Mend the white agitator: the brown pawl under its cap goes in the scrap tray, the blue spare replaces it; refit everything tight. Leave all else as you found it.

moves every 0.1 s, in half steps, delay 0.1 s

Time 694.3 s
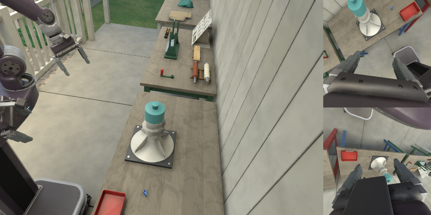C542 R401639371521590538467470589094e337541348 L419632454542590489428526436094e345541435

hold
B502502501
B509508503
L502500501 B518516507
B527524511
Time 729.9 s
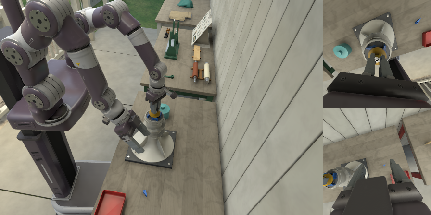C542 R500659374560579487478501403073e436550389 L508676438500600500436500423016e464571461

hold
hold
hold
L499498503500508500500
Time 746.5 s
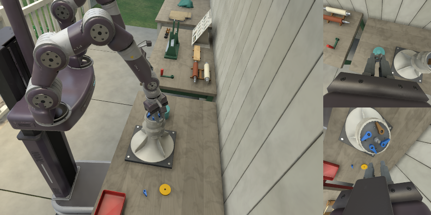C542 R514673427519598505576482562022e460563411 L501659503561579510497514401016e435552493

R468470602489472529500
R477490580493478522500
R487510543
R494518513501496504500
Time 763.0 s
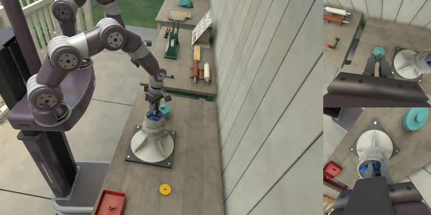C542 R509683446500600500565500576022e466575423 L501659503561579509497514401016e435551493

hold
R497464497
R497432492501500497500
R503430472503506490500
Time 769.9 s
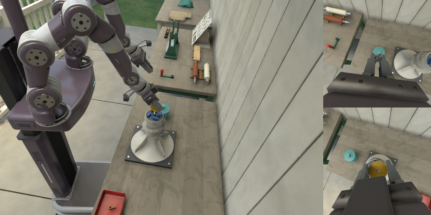C542 R513665437554582522538499408052e449559411 L501659503561579509497514401016e436551493

R497534510
R496520501
hold
hold
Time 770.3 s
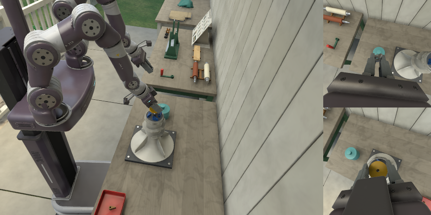C542 R513671440553581523540500408052e452562413 L501659503561579509497514401016e436551493

hold
hold
hold
R497500497
R497504497
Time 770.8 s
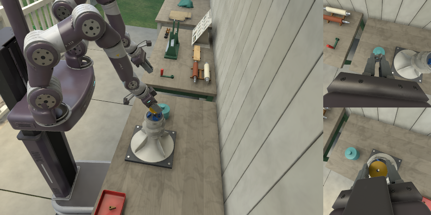C542 R512671440553581523540500408052e452562413 L501659503561579509497514401016e436551493

R497508499
R498510501
R497510499
R497510499
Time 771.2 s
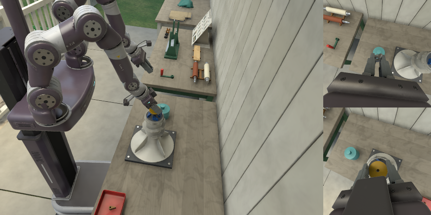C542 R512673440553581523540500408052e453564413 L501659503561579509497514401016e436551493

R497510499
R497510499
R497510499
R497510499
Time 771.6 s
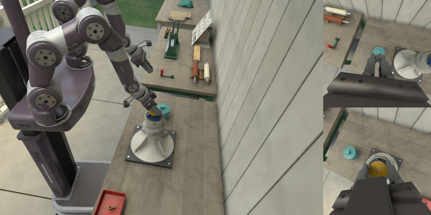C542 R512676440553581523540500408052e455566414 L501659503561579509497514401016e436551493

R497510499
R497510499
hold
hold
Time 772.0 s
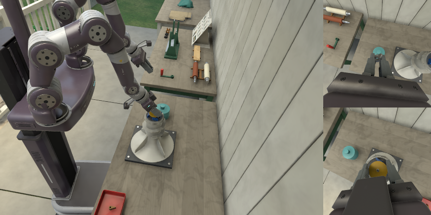C542 R512678440553581524540500408052e456567414 L501659503561579509497514401016e436551493

R497500499500500500521
R497498499
hold
hold
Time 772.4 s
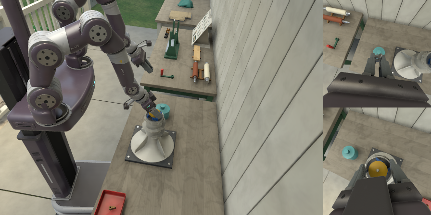C542 R512678440553581523540500408073e456567414 L501659503561579509497514401016e436551493

hold
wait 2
R497468499 L503498472500508500500e506498494
R495440493 L508498442500518500500
R491428463500508500500 L512498407500528500500
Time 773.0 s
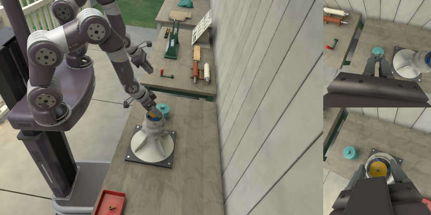C542 R512672439553581523540500408073e453563413 L502659498561579506491514401016e437551491

R485434427500516500500 L516498380500536500500
R478446389499526498500 L519500364499540503500
R476458371501534497500 L518502369498538507500
R480476399499528498500 L510502408499526509500
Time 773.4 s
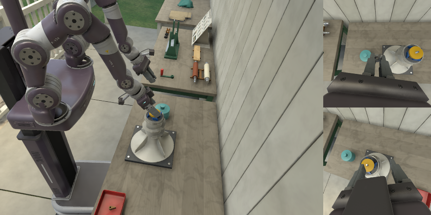C542 R509661420557581515524501403073e442553402 L506659473559581491467514407016e440552484

R489490443499516498500 L504502450501514510500
R494496470498510501500 L500502475501508510500
R494496477498508501500 L500502481501506510500
R493496475500508500500 L497502480502506512500
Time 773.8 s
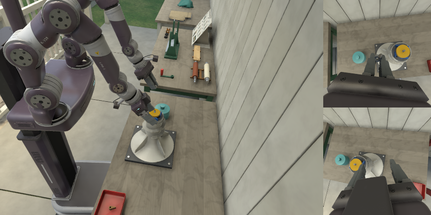C542 R507659411559580509516500401073e439552399 L507660465552585488458513410016e442553481

R493496473499508498500 L498500477504506511500
R493496473499508498500 L498500477503506509500
R493496475500506500500 L501498478503506509500
R493496475500506500500 L503496478503506509500
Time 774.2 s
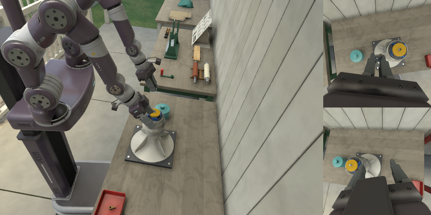C542 R506659405560580507510500401073e438551398 L508660461544589487453511412016e446552479

R493494475500508500500 L497502480501504510500
R493496475499508498500 L495504487502502506500
R493496475499508498500
R494496483
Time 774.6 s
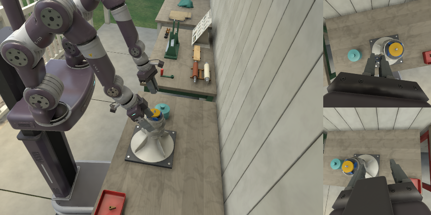C542 R505658400560580503505500400073e437551396 L508661458540591487451509413016e448551477

R495496493
hold
hold
hold
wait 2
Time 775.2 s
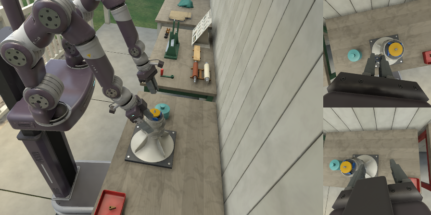C542 R505658399560580503504500400073e436551396 L508661458540591487451509413016e449551477

L496498501
hold
hold
R498494501 L499498496500500500500
R497470499e483482500 L502500474500506500500e502500499
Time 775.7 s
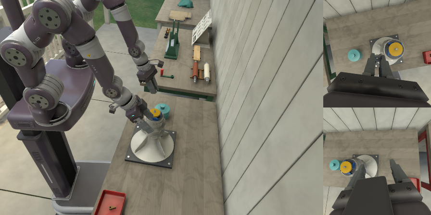C542 R505658399560580503504500400073e436550396 L507661458540591487451509413016e449551477

R496446495500502500500 L504504446501514504500
R490456472500510500500 L504514425511518526500
R487482443500518500500e490484489 L500522415520518546500e527520467
R484516412500526500500e504490492 L497526431525516553500e564554440
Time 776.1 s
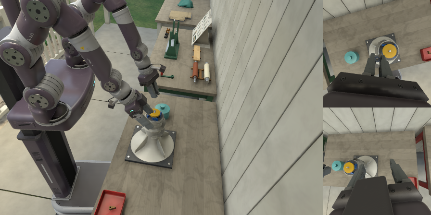C542 R504650395561579500500500400073e430546394 L508663447527595489442507419016e454556469

R482540398499532498500e533512474 L497532454521510548500e543534464
R483548413499528498500e526510483 L495538479513506531500e550550466
R484546442497520499500 L494538496
R489526474497510499500e533514486 L495522504e509516497
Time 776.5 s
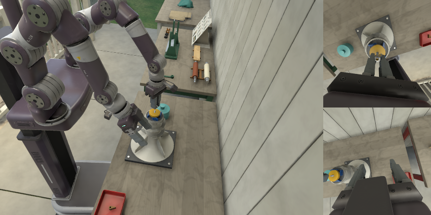C542 R501658377560579489481501402073e436550389 L508671438499600500435500424016e464566461

hold
hold
hold
hold
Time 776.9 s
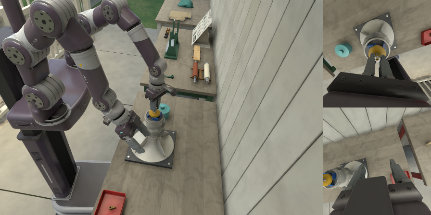C542 R500660375560579487478500402073e439550388 L508672438500600500435500424016e464567461

hold
L498500501
hold
L499502503
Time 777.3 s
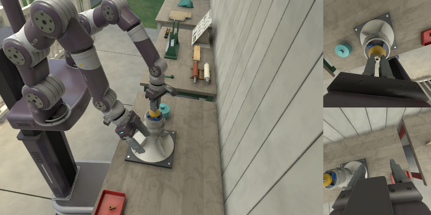C542 R500660375560579487478500402073e439550388 L508673438499600500435500424016e465567461

L499506503
L499510503
L498510501
L498510501
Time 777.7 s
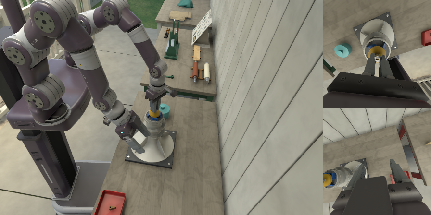C542 R500660375560579487478500402073e439550388 L508674438499600500435500424016e465568461

L498510501
L499508503
L498504501
hold
